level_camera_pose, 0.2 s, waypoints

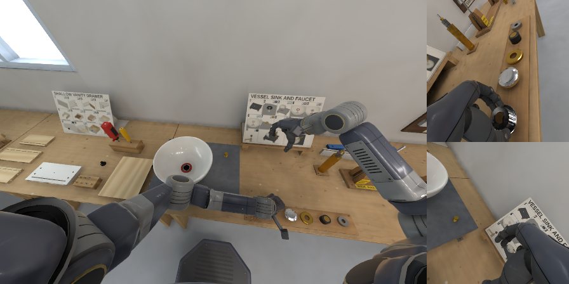R 266 435 376, 0 100 0, -36 0 93, 70, tips 15 4 125, 23 89 126, 6 89 125, -10 40 66, -21 39 60. L 280 743 192, 0 100 0, -89 0 -46, 37, tips 15 -19 125, 24 -71 125, 6 -71 125, -10 -40 66, -22 -39 60. Base. Camera 1538, 0 76 65, 100 0 0
R566609344500600500464500593070t500500500i500500500m500500500r500500500l500500500 L570686298500600500411500454037t500500500i500500500m500500500r500500500l500500500 B500500500

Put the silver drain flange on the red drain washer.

R566609344500600500463500593070 L570686298500600500411500455019t503470491i498515496m499515495r500500495l501500496
